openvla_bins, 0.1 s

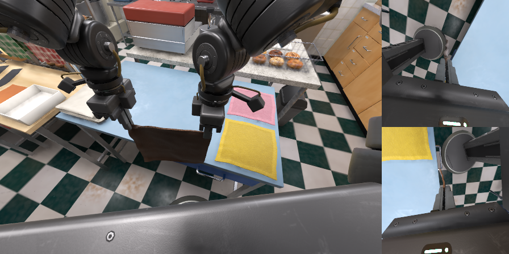R 47 18 365, -2 66 75, -14 74 -66, 3. L -188 -8 383, -2 67 74, 14 -74 66, 4. Base. Head -6 54. Camera 1418, 0 -58 -81

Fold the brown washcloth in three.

128 128 128 128 128 128 0 128 128 128 128 128 128 0 128 128 128 128 128
